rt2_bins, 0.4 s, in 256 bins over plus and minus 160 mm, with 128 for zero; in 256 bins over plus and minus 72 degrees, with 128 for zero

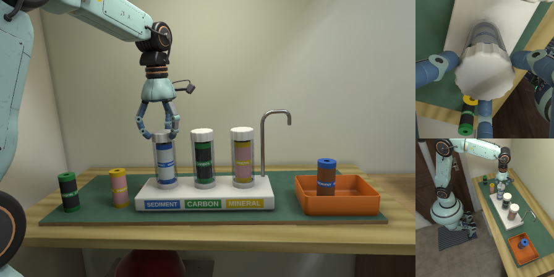R 407 -205 219, 0 0 -100, -98 20 0, 63, tips 0 -40 146, 34 20 146, -34 20 146. Base. Camera -383 -359 385, 97 4 -23, 2 -100 -6

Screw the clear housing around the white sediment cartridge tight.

0 128 128 128 128 128 207 131 128 128 128 128 128 128 128 128 128 128 128 128
